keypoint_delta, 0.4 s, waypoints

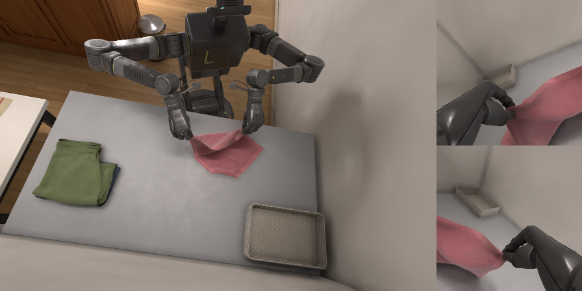R -23 807 364, 23 96 -13, 23 -19 -95, 0, tips 17 44 125, 22 52 126, 7 50 126, -12 47 122, -27 49 110. L 217 820 408, -13 97 -22, -19 19 96, 1, tips 14 -39 125, 21 -55 127, 8 -54 128, -12 -47 121, -28 -49 109. Base. Camera 1039, 11 92 37, 99 -12 0

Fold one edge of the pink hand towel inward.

R530437519505496472506492473t504540476i496475488m497488493r500500500l500500500 L534448537504492465504490475t507457476i499525488m497515491r500500500l500500500 B500500500
